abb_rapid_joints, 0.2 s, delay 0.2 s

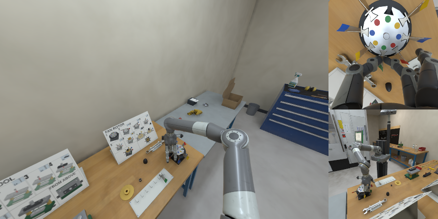R joints 16 72 70 86 136 -87 71, 630 250 90, -1 -1 -100, -96 -29 1, 2, tips 0 -14 175, 30 94 176, 0 10 178, -30 106 171. Torso joints 840. Base. Camera 27 175 870, 82 17 -54, 20 -98 0
MoveAbsJ [16.3,72.0,69.9,85.7,136.0,-86.7,71.5], vmax, fine, tool0;
g_MoveTo 1.5;
Set_thumb [0.0,-14.4,175.5];
Set_index [30.3,94.3,176.2];
Set_middle [0.0,10.5,178.3];
Set_ring [-30.3,106.3,171.4];
Set_torso [839.8];
Set_base [0.0,0.0,0.0];

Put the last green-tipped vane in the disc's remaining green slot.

MoveAbsJ [16.3,71.7,70.0,85.7,136.3,-86.8,71.5], vmax, fine, tool0;
g_MoveTo 6.3;
Set_thumb [0.0,-15.6,175.4];
Set_index [30.3,110.3,167.2];
Set_middle [0.0,14.5,177.4];
Set_ring [-30.3,113.0,167.2];
